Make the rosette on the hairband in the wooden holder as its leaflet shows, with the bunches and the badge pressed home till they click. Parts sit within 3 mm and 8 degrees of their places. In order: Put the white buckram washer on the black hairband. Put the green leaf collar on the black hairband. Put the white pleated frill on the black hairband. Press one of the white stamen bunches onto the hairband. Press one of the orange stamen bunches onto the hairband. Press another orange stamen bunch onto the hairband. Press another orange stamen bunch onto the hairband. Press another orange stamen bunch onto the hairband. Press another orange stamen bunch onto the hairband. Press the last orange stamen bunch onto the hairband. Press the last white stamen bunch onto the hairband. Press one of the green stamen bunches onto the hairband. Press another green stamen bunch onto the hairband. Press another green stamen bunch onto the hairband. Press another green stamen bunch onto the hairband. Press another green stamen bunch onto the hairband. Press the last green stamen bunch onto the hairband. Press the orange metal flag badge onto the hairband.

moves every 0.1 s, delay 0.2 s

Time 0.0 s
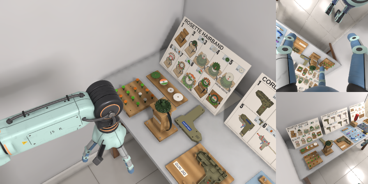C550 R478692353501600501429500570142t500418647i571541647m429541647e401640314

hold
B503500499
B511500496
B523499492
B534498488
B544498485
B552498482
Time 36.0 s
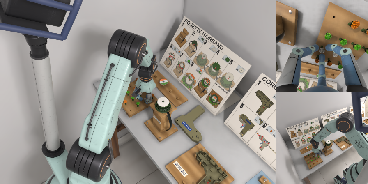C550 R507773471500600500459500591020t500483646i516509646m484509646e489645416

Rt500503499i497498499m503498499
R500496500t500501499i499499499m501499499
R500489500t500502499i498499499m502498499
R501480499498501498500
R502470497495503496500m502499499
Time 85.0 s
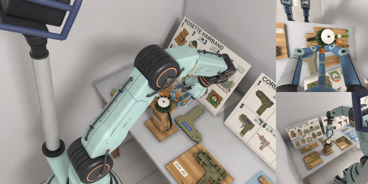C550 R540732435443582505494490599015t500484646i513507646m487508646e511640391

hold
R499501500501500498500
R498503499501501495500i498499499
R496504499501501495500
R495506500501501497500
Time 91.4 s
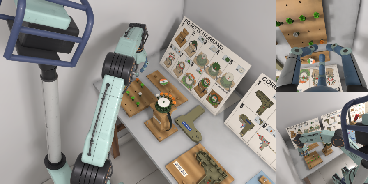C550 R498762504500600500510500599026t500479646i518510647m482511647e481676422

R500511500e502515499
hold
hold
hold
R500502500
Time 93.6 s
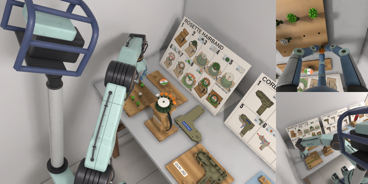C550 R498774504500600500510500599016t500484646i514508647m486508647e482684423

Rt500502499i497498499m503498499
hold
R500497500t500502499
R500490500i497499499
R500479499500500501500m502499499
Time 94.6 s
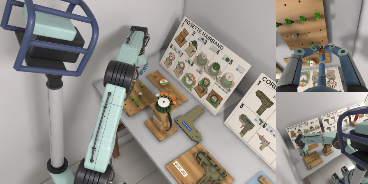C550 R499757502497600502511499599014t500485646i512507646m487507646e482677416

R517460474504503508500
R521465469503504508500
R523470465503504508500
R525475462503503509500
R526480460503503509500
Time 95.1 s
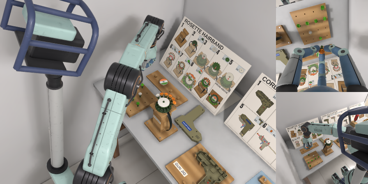C550 R508734489483598510519493598014t500485646i512507646m487507646e486666400

R527483458503503508500
R527487458503503508500
R528490457503503508500
R528492457502503508500
R527494456502503509500
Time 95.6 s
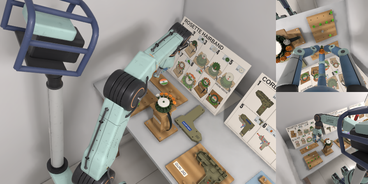C550 R522724466468593519526489596014t500485646i512507646m487507646e488660385

R527496456502503509500
R527497456502503508500
R526501455502502508500
R523507455501502507500
R516514463501502506500
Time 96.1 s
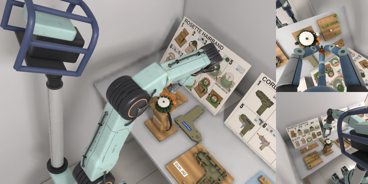C550 R536721442456586526533489594014t500485646i512507646m487507646e492660378

R503522479
R494523493499500501500
R492516500
R495510502
R498505502
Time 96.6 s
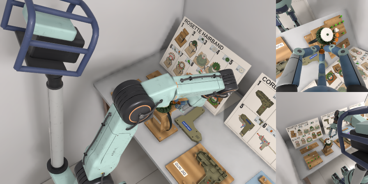C550 R540730429450582529536490593014t500485646i512507646m487507646e494660376

R499502501
hold
hold
hold
hold
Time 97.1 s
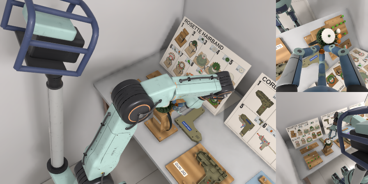C550 R539732429450582528536490593014t500485646i512507646m487507646e493660376

hold
R498502500501501499500
R495504500502502498500
R494505501
R495506502
R498504502
hold
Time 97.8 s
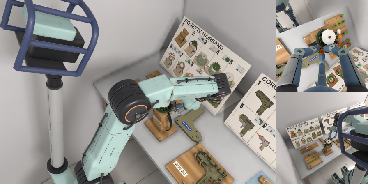C550 R537734429452582531537488592014t500485646i512507646m487507646e491659375

R500500500
hold
Rt500503499i495497498m505498498
R499501500t500509496i488492493m512493493
R498503501t500516492i480488487m521489487
R496505502t500518490i477487483m523487484
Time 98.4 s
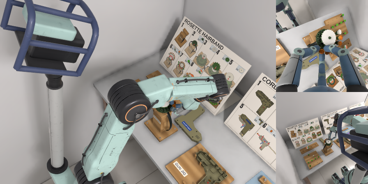C550 R536735430452582531537488592012t500485646i512506646m488507646e491659375

R495507502t500518490
R496507502
R496507503i478488485
R498504502m521487486
R501500500
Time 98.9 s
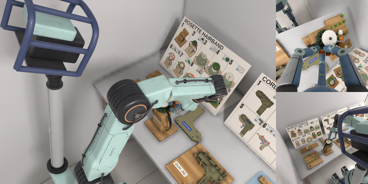C550 R535736430452582531537487592009t500487645i511506644m490506644e491658375

hold
R500501500m522487485
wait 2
R500500500t500509495i488493493m512493493
R501500500t500499500i499500500m501500500
R501499499t500498500i502501500m498501500
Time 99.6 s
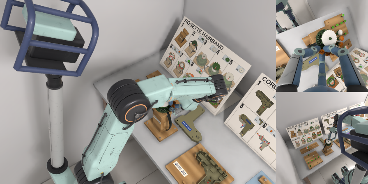C550 R536736430452582531537488592010t500487645i511506645m489507645e491659375

R502498499t500496500i503502500m496502500
R504493497
R507486497
R504477505498500498500i502501500m498501500
R498473515497501496500t500498501i503502501m497501501
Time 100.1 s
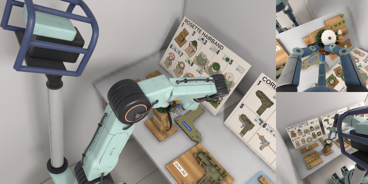C550 R537734429452582531537488592018t500482645i515508645m486509645e491659375

R485482529495502494500m497502501
R473496539493503492500t500497501i502502501
R468504543492503491500m498501501
R467508541493503491500i501501500
R467511541494503491500
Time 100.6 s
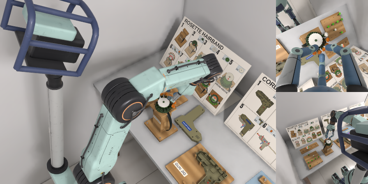C550 R530726443462589524539493592024t500480646i517510646m483510646e485657376

R468514540494504491500
R468519539493504491500
R469524537493503491500
R473530534494503490500
R475536531495504490500
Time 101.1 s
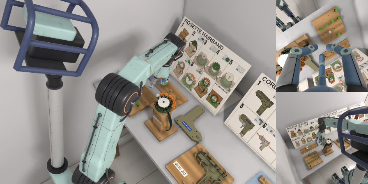C550 R512734465479597512544498590026t500479646i518510646m482511647e483659385

R479542525495504491500
R485545518495503491500
R490545511496502493500
R495539506498501496500
R498529502499501498500
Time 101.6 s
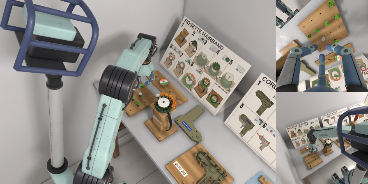C550 R502756479497600502550500587026t500479646i518510646m482511647e482665400

R499518500
R500509500
R500503500
R500501500
hold
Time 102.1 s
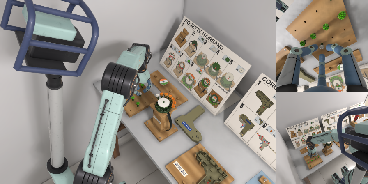C550 R501768480500600500551500586026t500479646i518510646m482511647e483668404

hold
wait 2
R500507500
R501514500
R501512500
R500508500
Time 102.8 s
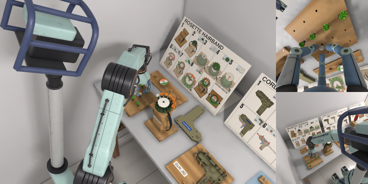C550 R501771480500600500551500586026t500479646i518510646m482511647e483668405

hold
hold
hold
Rt500505500i497498500m505497500
hold
Ri497498500
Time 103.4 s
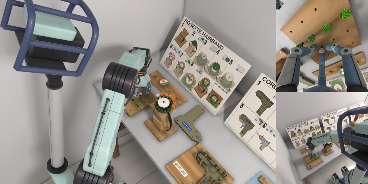C550 R501773480500600500551500586025t500479646i518510646m482510647e483669405

Rt500501500m501499499
Rt500502499i497498499m504498498
Rt500502500i498499500m501500500
Rt500502499i498499499m504498499
Ri498499499
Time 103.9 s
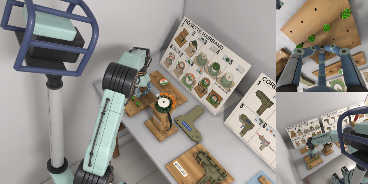C550 R501773480500600500551500586016t500484646i514508646m487507646e483669405

R500496500t500502499i497499499
R500488500
R500475499501500500500
R501462498503501501500
R503453496504503503500
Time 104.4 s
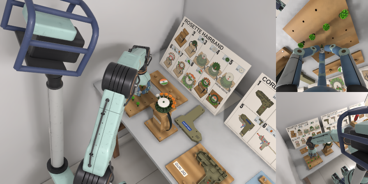C550 R501767480500600501551500586014t500485646i514508646m488507646e482667403

R505449493506504505500
R507447490508504506500
R509449485508504507500
R513451479508504507500
R517457473508504507500
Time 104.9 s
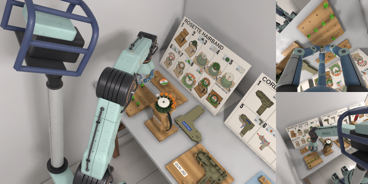C550 R504740475491599514557494582014t500485646i514508646m488507646e480659387

R520463466508504507500
R524472460508504507500
R526482457507504507500
R528491454507504508500
R528498453507504508500
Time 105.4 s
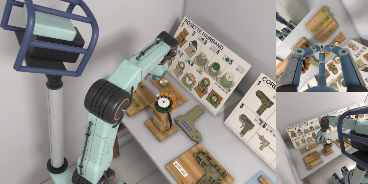C550 R515721456480593530564489576014t500485646i514508646m488507646e475653369

R529502452507504507500
R529505453507503507500
R528509454506503507500
R523515461504503506500
R516521472503502504500
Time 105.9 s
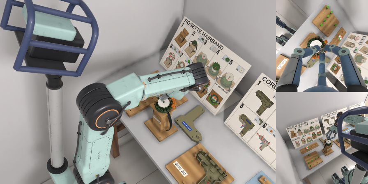C550 R531722431471584545571487570014t500485646i514508646m488507646e472652366

R507522486
R500518498
R497511504
R498505503
R499502501
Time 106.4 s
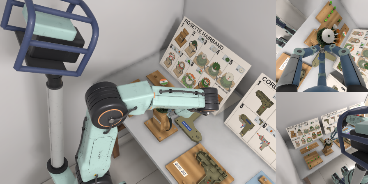C550 R534731424468582548572488568014t500485646i514508646m488507646e476653367

hold
hold
Rt500501500i498498499m503498498
hold
hold
R500502500504502500500
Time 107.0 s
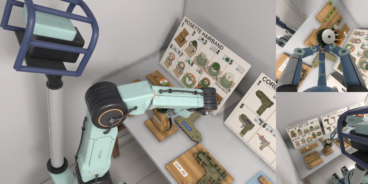C550 R534732424468582548572488568014t500484646i514508646m488507646e476653367

R499505500507503499500
R497506501505502499500
R497506502
R498504502
hold
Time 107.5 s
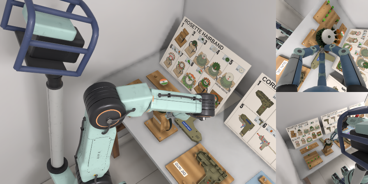C550 R533734425471579554574483565014t500484646i514507646m488507646e474652367

hold
hold
R500501501t500506497i493498496m506495497
R499503502t500510495i487494493m512492493
R497506503t500514493i483492490m516490490
R497508504
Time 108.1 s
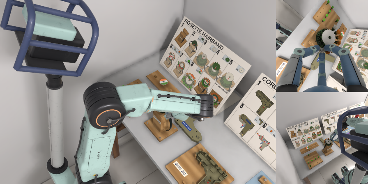C550 R533735425471579554574483565013t500485646i514507645m489506645e475653367

R497507504i483491490m516490489
R497507504t500514493i481489489m518488488
R499503502t500516492i479488487m520487486
R500500500t500517491i478488486m522487485
R500500500
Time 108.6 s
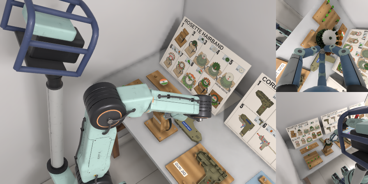C550 R532736426471579555574482565010t500487645i513507644m490506644e475653367

hold
hold
R500500500t500509496i488493494m512493493
Rt500499500i499500500m501500500
R501499499t500498500i502501500m498501500
R501498498t500496500i503502500m497502500
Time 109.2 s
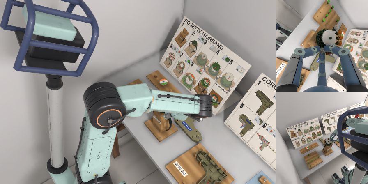C550 R533736426471579554574483565011t500486645i513507645m490506645e475653367

R502493495
R504486493
R500475495498501499500t500499500m497501500
R492469503495502499500t500498501i501501501m496502501
R479476519491503498500t500497501i502501501m496502501
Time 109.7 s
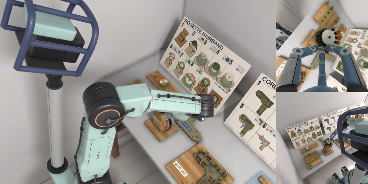C550 R534731423471579554574483565019t500482646i516509645m487508645e472652366

R470488533489504497500m497502501
R465496540488504496500
R466501541488504496500t500499500
R467507542488504496500m499500500
R468513541488505496500
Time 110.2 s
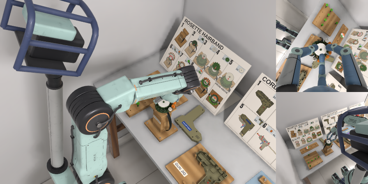C550 R520723438479589539578491562025t500479646i518510646m482510646e466651360

R470522538488505495500
R473530534489504495500
R477538528489505495500
R481545523489505495500
R486549517489505495500
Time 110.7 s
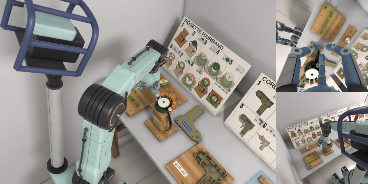C550 R504734458490598519582498556026t500479646i518510646m482510646e475653371

R491550512490505495500
R495546506493504496500
R497541503496502497500
R499528501
R499517500500500500500
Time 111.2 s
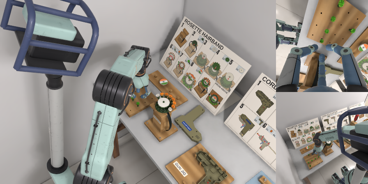C550 R498761465499600501587500549026t500479646i518510646m482510646e480660389

R500509499
R500504500
R500501500
hold
R500500500
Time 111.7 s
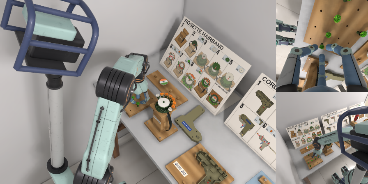C550 R498768465500600500587500549026t500479646i518510646m482510646e480661392

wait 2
R500507500
R501513500
R501512500
R500508500
R500504500
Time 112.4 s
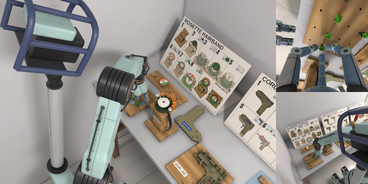C550 R498771465500600500587500549026t500479646i518510646m482510646e481662394

hold
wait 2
Rt500505500i496498500m504498500
hold
hold
Rt500501500i499499500
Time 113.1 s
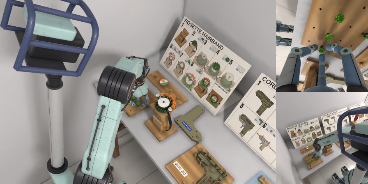C550 R498773465500600500587500549023t500481646i517509646m483510646e481662394

Rt500502499i497498499m503498499
Ri499499499m501499499
Rt500502499i497499499m503499499
Rm502499499
R500496500
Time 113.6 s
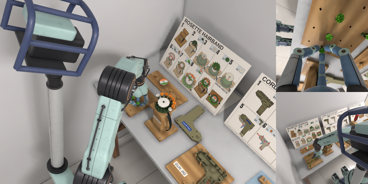C550 R498773465500600500587500549016t500484646i514507646m486508646e481662394

R500489500
R500477499501501500500
R501465498503501500500
R503456495506502501500
R505451492509503502500i498499499
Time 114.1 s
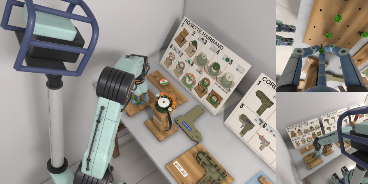C550 R498766464500600502588499548015t500484646i513508646m486508646e480659388

R508451487511504502500
R510453482511504503500
R514456476512504503500
R518463470512504503500
R522469464512504503500
